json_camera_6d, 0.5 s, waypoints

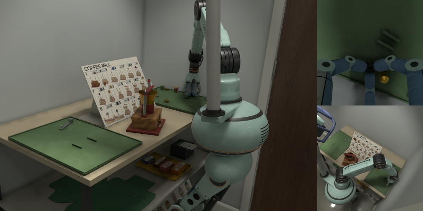R 206 -62 1944, -6 95 32, -83 -22 51, 16, tips 0 -16 132, 14 8 133, -14 7 133. Base. Camera 563, 6 -95 -32
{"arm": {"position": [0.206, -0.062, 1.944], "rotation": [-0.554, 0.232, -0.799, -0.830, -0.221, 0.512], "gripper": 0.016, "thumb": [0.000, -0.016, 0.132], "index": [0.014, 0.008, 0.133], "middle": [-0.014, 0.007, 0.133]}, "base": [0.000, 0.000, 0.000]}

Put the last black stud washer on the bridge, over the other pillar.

{"arm": {"position": [0.187, -0.129, 1.878], "rotation": [-0.388, 0.278, -0.879, -0.920, -0.172, 0.351], "gripper": 0.001, "thumb": [0.000, -0.013, 0.131], "index": [0.009, 0.005, 0.130], "middle": [-0.009, 0.005, 0.130]}, "base": [0.000, 0.000, 0.000]}
